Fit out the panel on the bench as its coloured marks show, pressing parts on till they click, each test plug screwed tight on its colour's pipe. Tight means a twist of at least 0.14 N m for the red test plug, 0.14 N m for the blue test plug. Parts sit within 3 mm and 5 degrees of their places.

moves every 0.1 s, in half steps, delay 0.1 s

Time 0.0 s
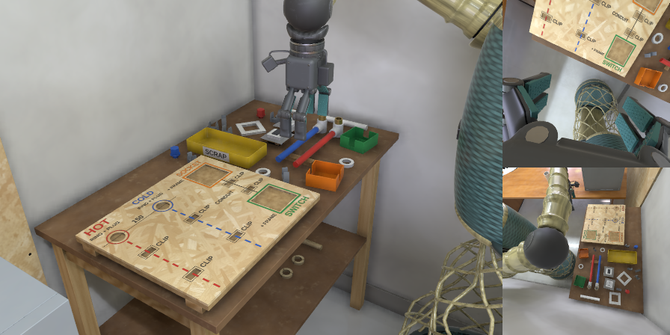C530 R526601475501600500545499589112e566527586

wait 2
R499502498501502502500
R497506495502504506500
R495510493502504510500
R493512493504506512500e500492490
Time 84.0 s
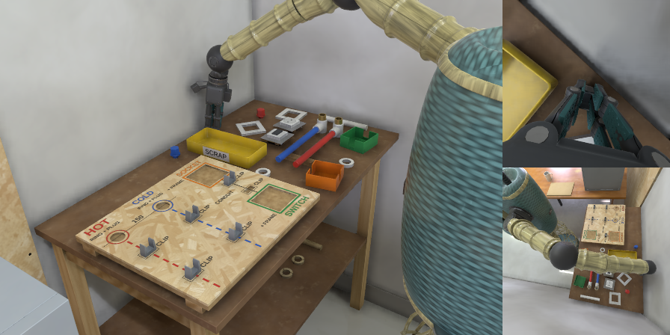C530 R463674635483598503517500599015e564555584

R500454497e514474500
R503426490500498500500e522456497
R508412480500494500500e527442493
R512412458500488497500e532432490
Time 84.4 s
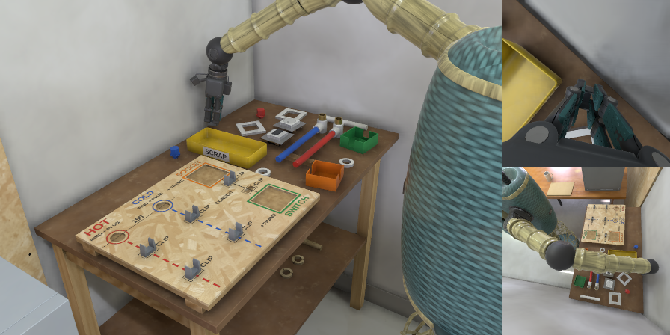C530 R463662633482598503515500599015e569546583

R520430432500480497500
R525458411499474496500
R530482400499470496500
R531498395498470497500
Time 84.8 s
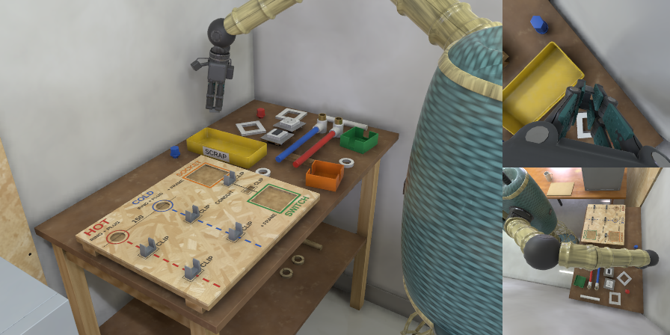C530 R468649618484599501500499600015e576532580

R532502396498470497500
R531502395498468497500e527470493
R530500393499468498500e525474494
R531500395499468498500
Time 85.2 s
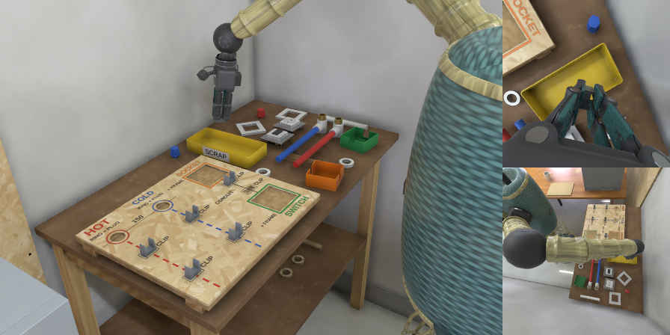C530 R474649598485599498479499598015e581526579

R531500395499468498500
R530502393496468498500
R528502394497468500500
R531502395497470500500e509484491
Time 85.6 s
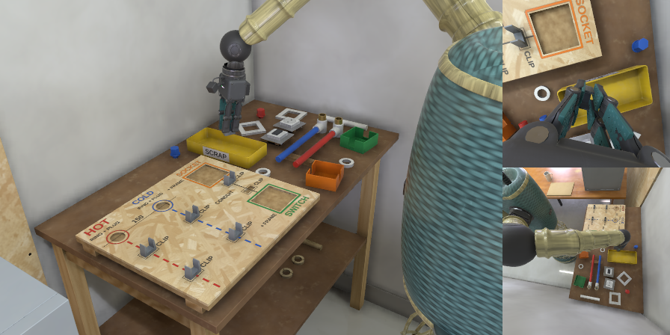C530 R481649576486599494457500590015e584519576

R531500395497470500500e507486493
R531500395497468500500e501486492
R528502394497468500500e496486488
R529506396497468500500e491488487
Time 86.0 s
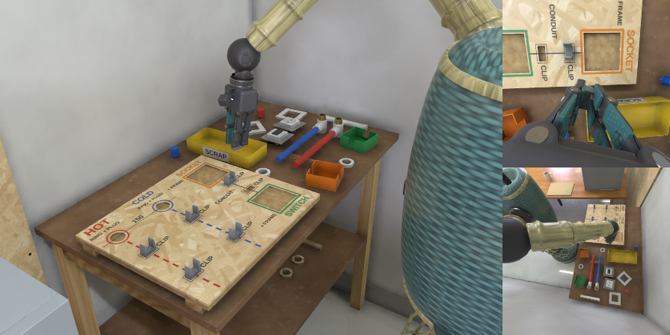C530 R487649553488599490437500578015e585515573

R529512399498470501500e486494488
R525532411498474501500e472502488
R520550427497478502500
R510552456
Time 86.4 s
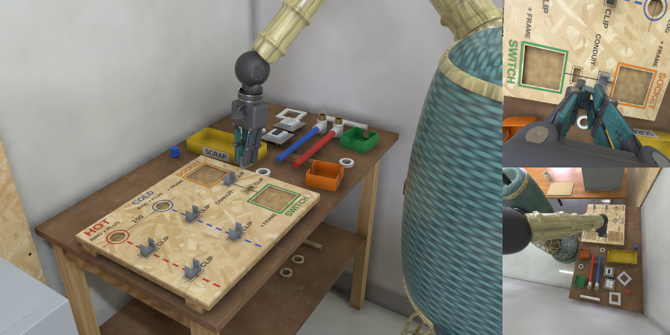C530 R494653532490599487422500562015e581513570

R505542482497496500500
R502522496499498498500
hold
R500500500
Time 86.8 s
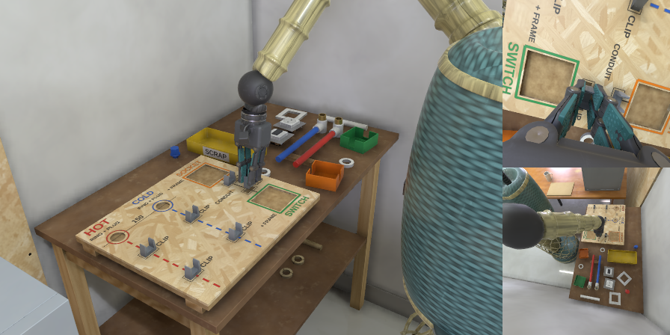C530 R495661526491598485418501557015e575516569

hold
hold
hold
R500500500
R500502500
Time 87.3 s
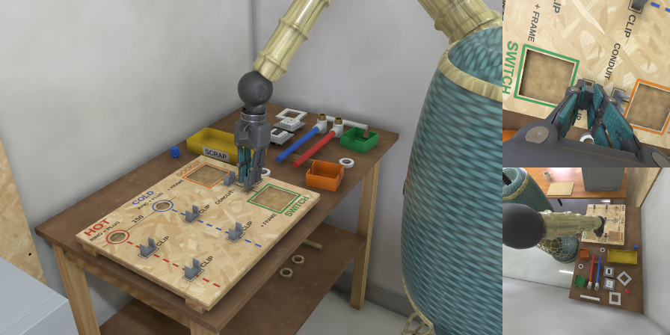C530 R495661526491598485418501557015e575516569

hold
hold
hold
R498498494500500503500
R498500490
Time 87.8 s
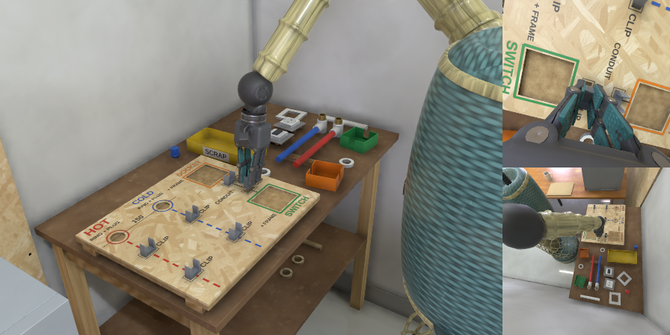C530 R495662526491598485418501557015e575516569

R498502494
R499506498
R500510500
R500514500
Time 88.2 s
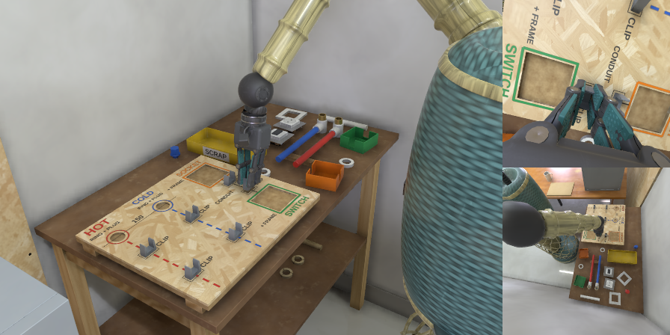C530 R495662525490598485418500557015e574516568

R499516498
R500518500
R500518500
R500522500
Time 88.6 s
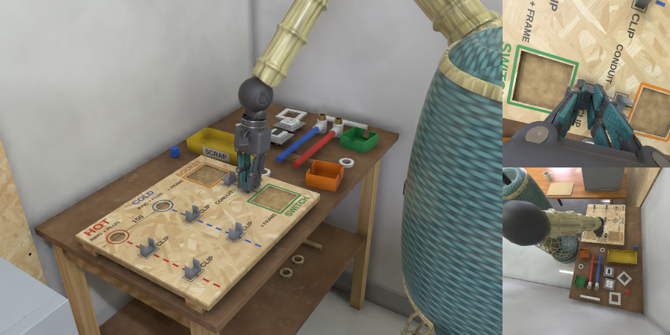C530 R495665525490598485418500557015e572517568

R500530500
R501536502
hold
R501538502
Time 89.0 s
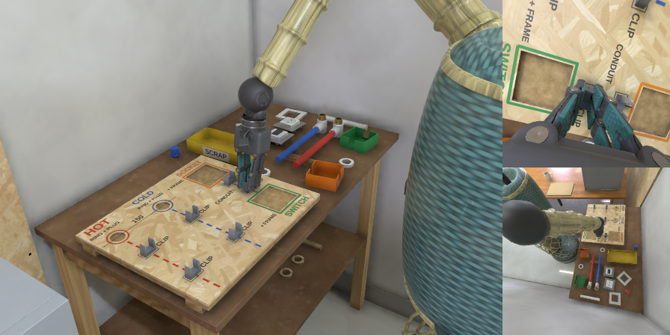C530 R495665525489598485418500557015e571517568

hold
hold
R500524500
R500510500500500500500
R500502500e502500503
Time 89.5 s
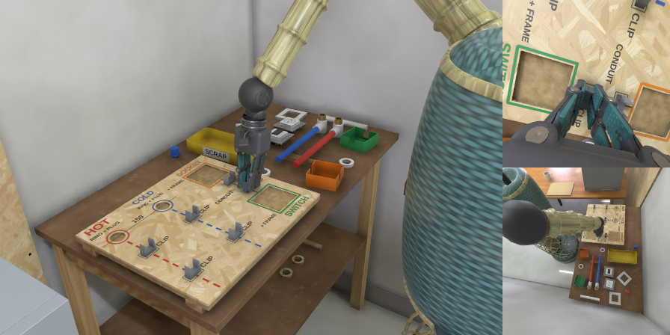C530 R495665525489598485418500557015e572517567

R500496500
R500494500
hold
hold
R501494502500500500513
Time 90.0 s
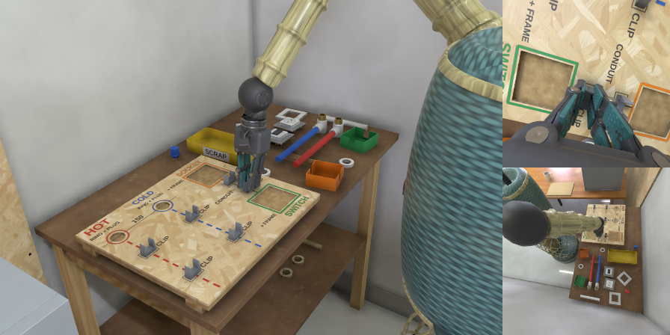C530 R495665525490598485418500557015e572517568

hold
hold
hold
R499490498
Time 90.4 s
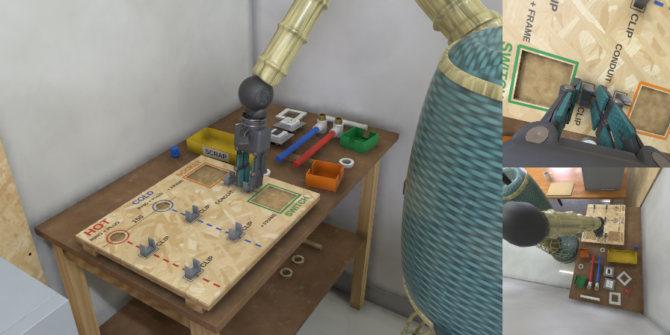C530 R495664525489598485418500557028e573517568

R500470500
R509448509500508500500
R521434522499518498500
R530438535499526496513
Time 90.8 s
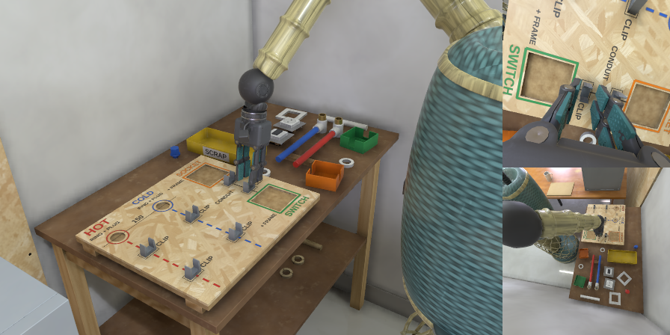C530 R496658526489598485419500559028e577513568

R537464545498532494500e556478507
R537486550499534491500e546486507
R539498551499536491500e537486503
R539500551500536493500
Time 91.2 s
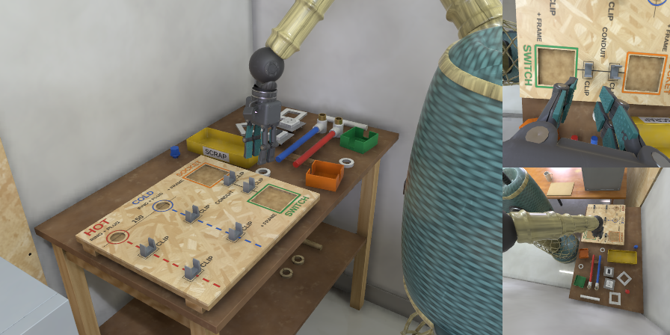C530 R504649537490599487437504578041e592507569

R540500550501536494500
R541500552500536493500
R540500553500536493500
R539500551501536494500
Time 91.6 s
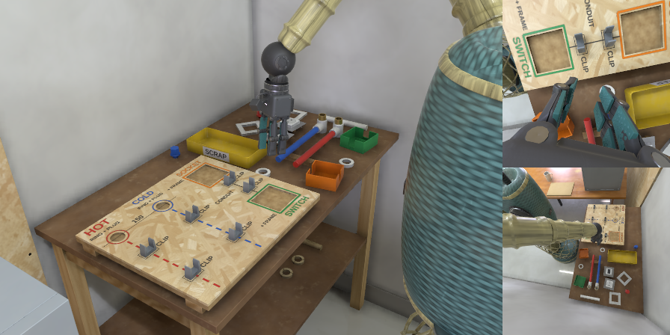C530 R511649546491599488458507590041e597504569

R539498548501536494500e528488495
R539498548501538494500
R539500551501536494500
R540500553501536494500
